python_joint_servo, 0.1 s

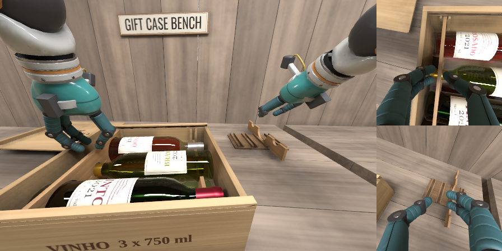R joints 67 67 -59 116 38 -62 138, 583 -205 163, 75 11 -65, 33 -91 23, 27, tips 0 -23 146, 12 22 147, -12 22 147. L joints 123 65 -125 126 -105 59 7, 430 241 120, 31 18 -93, 20 -97 -13, 15, tips 0 16 145, 12 -15 147, -12 -18 146. Torso joints 480. Base. Head 5 21. Camera 201 7 254, 93 7 -35, 8 -100 0
right.servo_j([1.165, 1.163, -1.025, 2.017, 0.666, -1.084, 2.410])
right.gripper.move(0.027)
right.move_thumb(0.000, -0.023, 0.146)
right.move_index(0.012, 0.022, 0.147)
right.move_middle(-0.012, 0.022, 0.147)
left.servo_j([2.141, 1.139, -2.176, 2.207, -1.832, 1.028, 0.117])
left.gripper.move(0.015)
left.move_thumb(0.000, 0.016, 0.145)
left.move_index(0.012, -0.015, 0.147)
left.move_middle(-0.012, -0.018, 0.146)
torso.move(0.480)
base.move(0.000, 0.000, 0.000)
head.move(0.079, 0.358)

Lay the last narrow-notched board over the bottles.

right.servo_j([1.210, 1.115, -1.026, 1.854, 0.879, -1.148, 2.371])
right.move_thumb(0.000, -0.023, 0.145)
right.move_middle(-0.012, 0.021, 0.147)
left.servo_j([2.232, 1.213, -2.179, 2.228, -1.733, 1.061, 0.019])
left.gripper.move(0.016)
left.move_index(0.012, -0.016, 0.147)
left.move_middle(-0.012, -0.016, 0.146)
torso.move(0.481)
head.move(0.081, 0.358)
